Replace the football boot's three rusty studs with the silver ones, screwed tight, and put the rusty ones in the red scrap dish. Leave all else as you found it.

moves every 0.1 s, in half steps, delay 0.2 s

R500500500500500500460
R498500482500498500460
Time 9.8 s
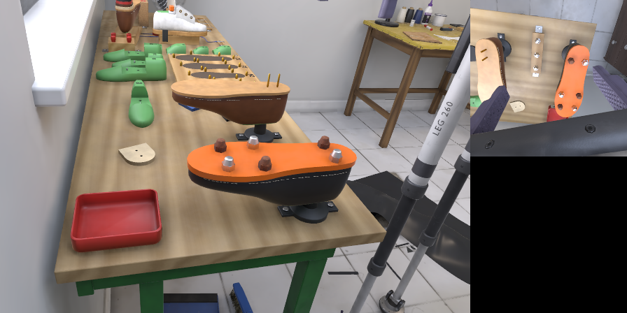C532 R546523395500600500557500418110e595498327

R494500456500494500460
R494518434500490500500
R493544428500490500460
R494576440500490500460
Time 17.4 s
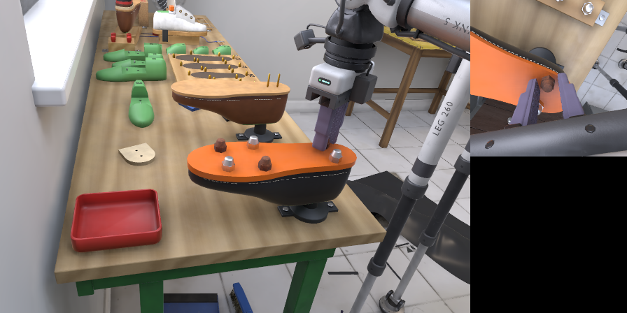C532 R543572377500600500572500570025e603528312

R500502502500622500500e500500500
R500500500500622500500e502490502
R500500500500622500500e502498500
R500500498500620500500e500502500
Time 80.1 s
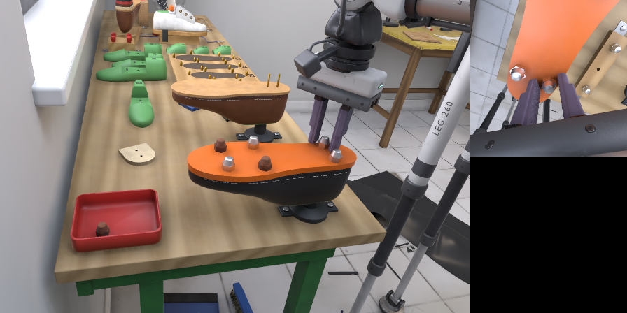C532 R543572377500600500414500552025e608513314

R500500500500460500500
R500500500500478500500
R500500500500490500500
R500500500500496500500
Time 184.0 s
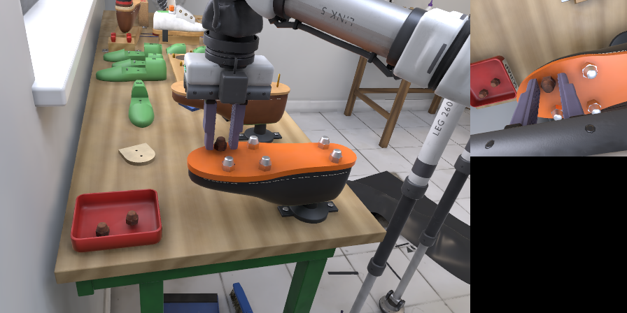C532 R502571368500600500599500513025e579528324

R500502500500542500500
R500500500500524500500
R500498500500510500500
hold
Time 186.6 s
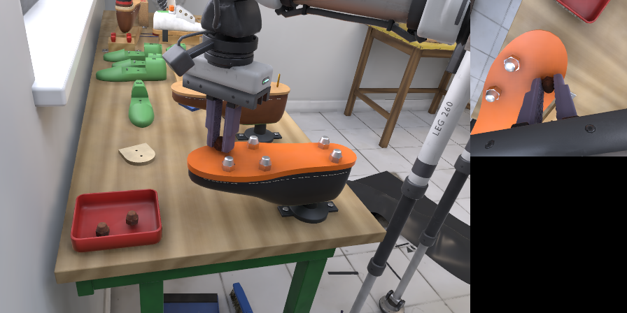C532 R502571367500600500409500541015e582514326

R502500500500400500500
R502498500500424500500
R500492500500458500500
R500486500500484500500
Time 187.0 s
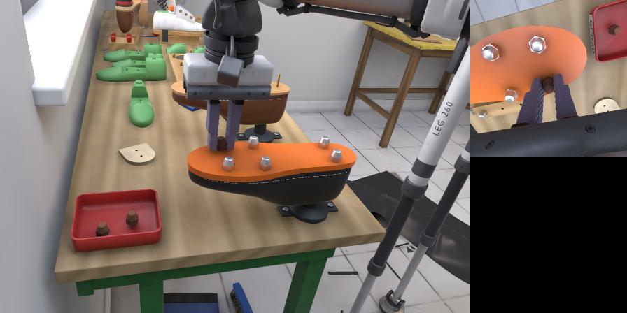C532 R502571367500600500405500469015e582512327

R500488500
R500494500500500500500
hold
hold
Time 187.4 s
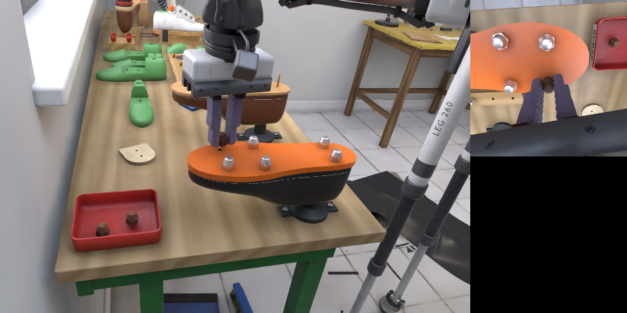C532 R502569367500600500410500457015e583510327

R494482499
R481466496e485508506
R448464487500504500500e460528515
R416480476500506500500e436534532
R398496473500508500500
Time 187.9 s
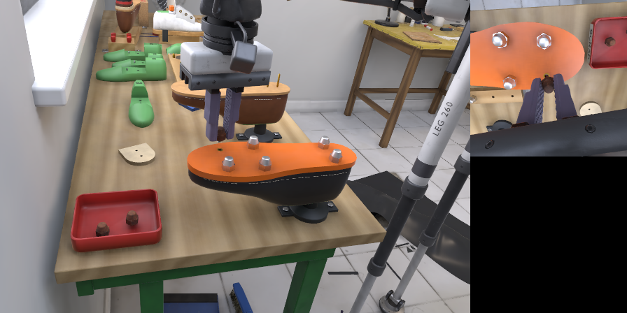C532 R501566367500600500409500457015e582510328

R393502471498508500500
R395512471498508502500
R398526473498508502500
R408548475498508502500
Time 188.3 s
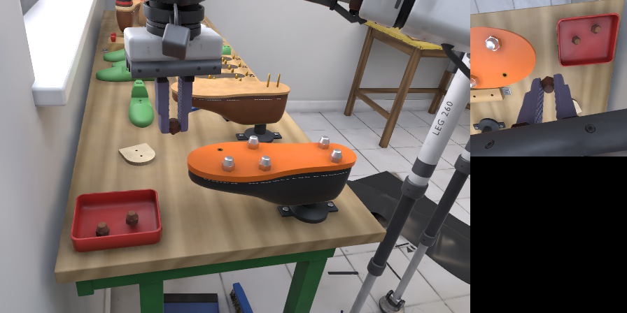C532 R482563362501600501408501462015e568516337

R423566480498508502500
R450574484496508502500
R473568491498508502500
R489544495
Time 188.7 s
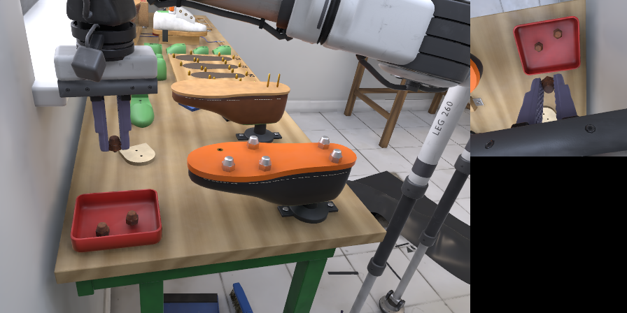C532 R464571358501600501406501467015e553524353

hold
hold
hold
hold
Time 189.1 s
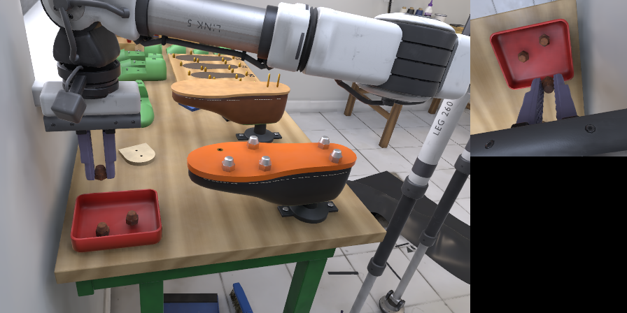C532 R461581357500600500405500470015e551529355

R500522500
R500544500
R500564500
R500566498
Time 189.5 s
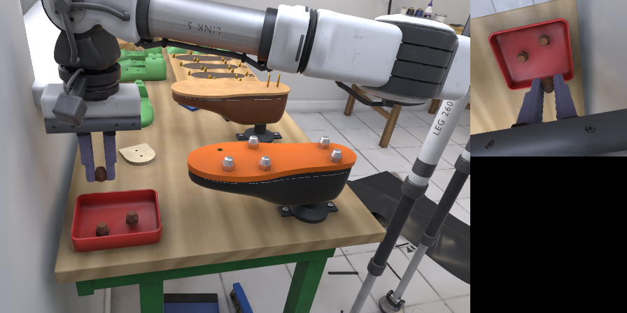C532 R461583357500600500405500470015e551530355

R500556500
R500542500
R500524500
R500514500500502500510
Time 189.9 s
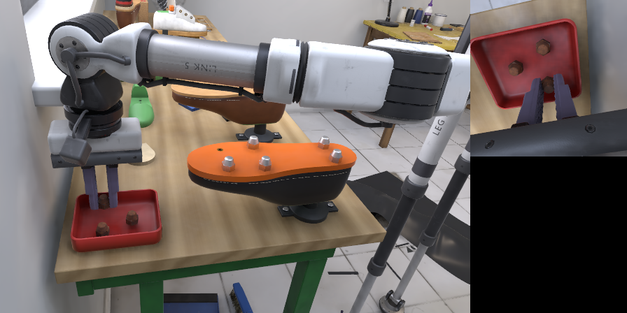C532 R461595357500600500405500470015e551535353

R500506500500502500506
R500502500
hold
hold
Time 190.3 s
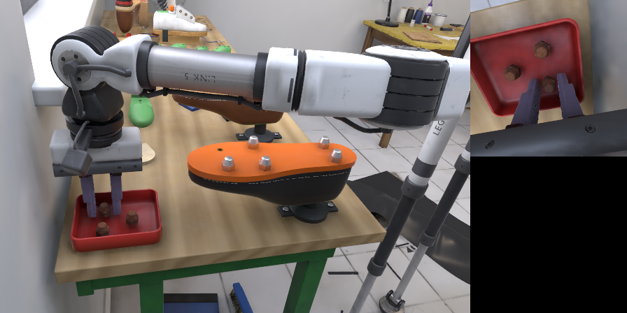C532 R461598357500600500404500471025e551537353

hold
hold
hold
hold
